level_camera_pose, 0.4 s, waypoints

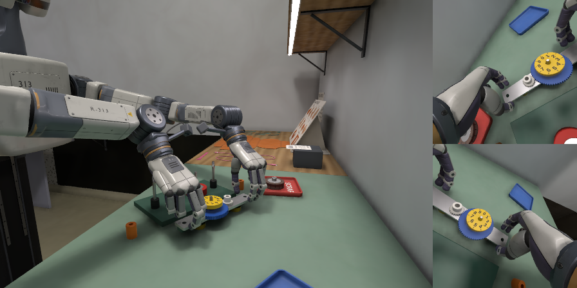R -66 260 478, 4 100 4, 72 0 -70, 41, tips 15 19 124, 24 75 125, 6 75 125, -10 40 67, -21 39 60. L 76 260 608, -4 100 -3, -64 0 77, 42, tips 15 -18 124, 24 -75 125, 6 -75 125, -10 -40 66, -21 -39 59. Base. Camera 1121, 0 20 98, 100 0 0
R483565370504600504572500430041t500500500i500500500m500500500r500500500l500500500 L519565402496600497436500577042t500500500i500500500m500500500r500500500l500500500 B500500500

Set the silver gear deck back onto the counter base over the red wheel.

R483567370504600504572500430018t500504500i500494500m500491500 L519567402496600497436500577029t500496500i500506500m500509500
